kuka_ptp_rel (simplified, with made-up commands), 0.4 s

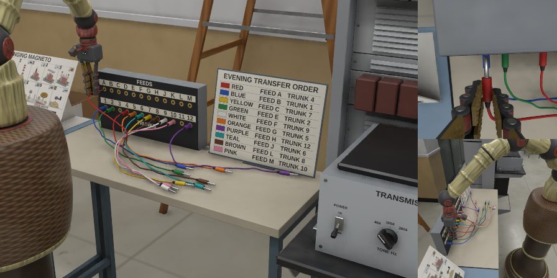R joints -33 48 17 66 -1 47 25, 652 402 183, 3 0 -100, 15 -99 0, 12. Torso joints 425. Base. Camera -649 -1320 803, 70 61 -36, 65 -76 -1

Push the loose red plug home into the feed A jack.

PTP_REL {A1 0.63, A2 2.98, A3 -1.62, A4 -3.82, A5 -0.03, A6 2.30, A7 -0.70}
GRIP(0.0)
